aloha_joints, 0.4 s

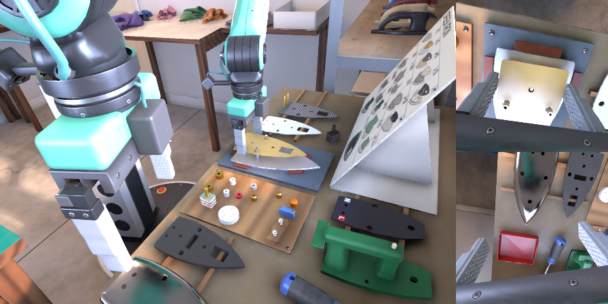R joints 20 102 -47 109 92 -61 12, 384 -601 1041, 0 0 -100, 0 100 0, 110. L joints 66 -11 -111 72 -108 69 -109, 435 -192 848, -1 0 -100, 33 94 0, 80. Torso joints 801. Base. Camera 528 -794 1254, -20 79 -58, 98 17 -11
[1.152, -0.196, -1.931, 1.255, -1.887, 1.201, -1.895, 0.73, 0.342, 1.779, -0.820, 1.906, 1.613, -1.065, 0.207, 1.00, 0.801, 0.000, 0.000, 0.000]

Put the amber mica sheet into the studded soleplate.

[1.120, -0.206, -1.951, 1.209, -1.901, 1.173, -1.913, 0.70, 0.342, 1.779, -0.821, 1.906, 1.613, -1.065, 0.207, 1.00, 0.801, 0.000, 0.000, 0.000]
